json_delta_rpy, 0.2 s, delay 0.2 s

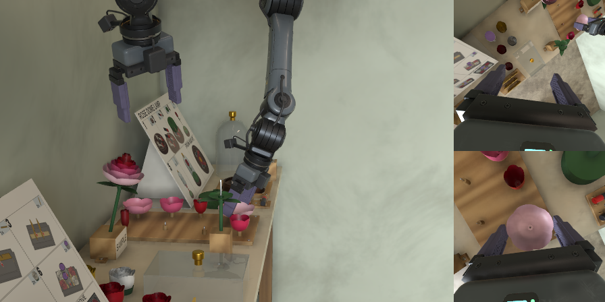R 253 -374 53, 39 -13 -91, -31 -95 0, 94. L 351 106 382, 0 -32 -95, -72 -66 23, 94. Base. Camera 65 1270 565, 12 -97 -22, -99 -13 0

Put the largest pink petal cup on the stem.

{"right": {"grip": 0.90}}
